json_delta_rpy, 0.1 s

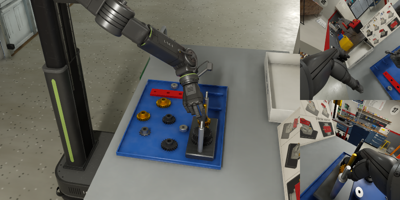R 595 -390 85, 37 -11 -92, 7 -99 15, 17, tips 13 25 104, 20 56 106, 5 54 105, -9 36 47, -18 35 43. L 500 -102 486, 0 0 -100, -100 0 0, 81, tips 13 10 103, 18 -89 104, 3 -90 105, -11 -90 102, -24 -88 86. Base. Camera 644 -1302 797, -20 79 -58, 98 22 -4

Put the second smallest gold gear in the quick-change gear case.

{"right": {"position": {"x": 0.1, "y": 0.1, "z": -2.2}, "rotation": {"roll": 0.0, "pitch": 0.1, "yaw": -0.9}, "grip": 0.03}}
